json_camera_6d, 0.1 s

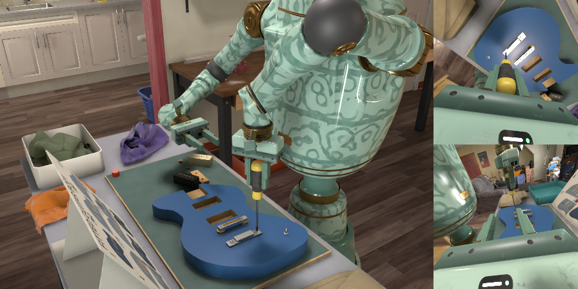R -25 -2 1197, 58 40 -71, -81 28 -51, 44. L 98 88 994, 4 90 44, -88 -18 45, 28. Base. Camera 733, -3 -90 -44
{"right": {"position": [-0.025, -0.002, 1.197], "rotation": [0.009, -0.871, -0.491, -0.813, 0.280, -0.511], "gripper": 0.044}, "left": {"position": [0.098, 0.088, 0.994], "rotation": [-0.481, 0.404, -0.778, -0.876, -0.180, 0.448], "gripper": 0.028}, "base": [0.000, 0.000, 0.000]}

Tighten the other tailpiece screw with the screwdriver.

{"right": {"position": [-0.025, -0.002, 1.197], "rotation": [0.011, -0.872, -0.489, -0.813, 0.277, -0.512], "gripper": 0.044}, "left": {"position": [0.097, 0.091, 0.994], "rotation": [-0.703, 0.341, -0.624, -0.710, -0.291, 0.641], "gripper": 0.018}, "base": [0.000, 0.000, 0.000]}
